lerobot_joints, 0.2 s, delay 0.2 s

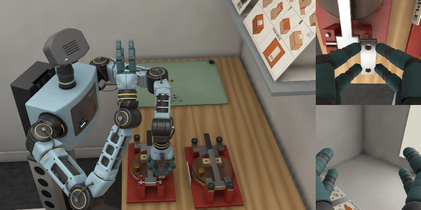R joints 65 28 -25 112 -1 28 120, 349 -69 680, -25 60 76, 29 -70 66, 99, tips 19 -58 131, 19 58 131, -19 58 131, -19 -58 131. L joints 94 2 -89 74 93 -92 -84, 467 -65 155, 0 0 -100, 91 40 0, 19, tips 18 17 130, 19 -18 131, -19 -17 130, -19 18 131. Torso joints 730. Base. Camera 806 -1008 1282, -27 73 -63, 94 35 0
{"right_j1.pos": 65.2, "right_j2.pos": 27.5, "right_j3.pos": -25.4, "right_j4.pos": 111.6, "right_j5.pos": -1.0, "right_j6.pos": 28.5, "right_j7.pos": 120.0, "right_grip.pos": 89, "right_thumb_x.pos": 18.6, "right_thumb_y.pos": -57.8, "right_thumb_z.pos": 130.9, "right_index_x.pos": 18.6, "right_index_y.pos": 57.9, "right_index_z.pos": 131.3, "right_middle_x.pos": -18.6, "right_middle_y.pos": 57.9, "right_middle_z.pos": 131.0, "right_ring_x.pos": -18.6, "right_ring_y.pos": -58.0, "right_ring_z.pos": 131.1, "left_j1.pos": 93.6, "left_j2.pos": 2.1, "left_j3.pos": -89.2, "left_j4.pos": 74.4, "left_j5.pos": 93.1, "left_j6.pos": -91.6, "left_j7.pos": -83.7, "left_grip.pos": 17, "left_thumb_x.pos": 18.4, "left_thumb_y.pos": 17.4, "left_thumb_z.pos": 130.4, "left_index_x.pos": 18.6, "left_index_y.pos": -17.7, "left_index_z.pos": 130.7, "left_middle_x.pos": -18.6, "left_middle_y.pos": -17.5, "left_middle_z.pos": 130.3, "left_ring_x.pos": -18.6, "left_ring_y.pos": 17.5, "left_ring_z.pos": 130.6, "t1.pos": 729.6, "forward.pos": 0.0, "left.pos": 0.0, "turn_left.pos": 0.0}

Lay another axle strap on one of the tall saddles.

{"right_j1.pos": 65.2, "right_j2.pos": 27.5, "right_j3.pos": -25.4, "right_j4.pos": 111.6, "right_j5.pos": -1.0, "right_j6.pos": 28.5, "right_j7.pos": 120.0, "right_grip.pos": 89, "right_thumb_x.pos": 18.6, "right_thumb_y.pos": -58.2, "right_thumb_z.pos": 130.9, "right_index_x.pos": 18.6, "right_index_y.pos": 57.8, "right_index_z.pos": 131.3, "right_middle_x.pos": -18.6, "right_middle_y.pos": 57.3, "right_middle_z.pos": 131.2, "right_ring_x.pos": -18.6, "right_ring_y.pos": -58.0, "right_ring_z.pos": 131.1, "left_j1.pos": 91.3, "left_j2.pos": 1.7, "left_j3.pos": -90.6, "left_j4.pos": 75.0, "left_j5.pos": 91.3, "left_j6.pos": -89.6, "left_j7.pos": -83.9, "left_grip.pos": 4, "left_thumb_x.pos": 18.4, "left_thumb_y.pos": 9.5, "left_thumb_z.pos": 127.9, "left_index_x.pos": 18.6, "left_index_y.pos": -4.7, "left_index_z.pos": 125.8, "left_middle_x.pos": -18.6, "left_middle_y.pos": -3.7, "left_middle_z.pos": 124.7, "left_ring_x.pos": -18.6, "left_ring_y.pos": 4.4, "left_ring_z.pos": 125.9, "t1.pos": 729.7, "forward.pos": -0.1, "left.pos": 0.2, "turn_left.pos": 0.0}
